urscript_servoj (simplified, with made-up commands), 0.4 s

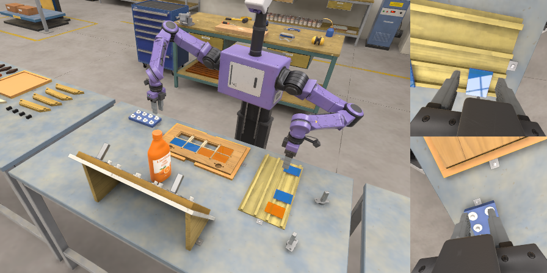R joints 154 61 15 116 -49 -79 -34, 438 -349 107, 0 0 -100, 100 -1 0, 35. L joints 148 111 31 133 -62 -122 -10, 344 372 67, 1 -2 -100, -99 -12 -1, 67. Torso joints 801. Base. Camera 1292 537 865, -66 -44 -61, -58 82 4
right: servoj([2.6888, 1.0592, 0.2637, 2.0290, -0.8472, -1.3822, -0.5989])
right: rq_move(161)
left: servoj([2.5744, 1.9291, 0.5370, 2.3278, -1.0886, -2.1289, -0.1693])
left: rq_move(74)
set_torso([0.801])
set_base([0.000, 0.000, 0.0000])

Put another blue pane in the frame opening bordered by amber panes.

right: servoj([2.6897, 1.0592, 0.2630, 2.0291, -0.8475, -1.3829, -0.5988])
left: servoj([2.5188, 2.0495, 0.5812, 2.2940, -1.1607, -2.1811, -0.2660])
set_base([0.000, 0.000, 0.0007])
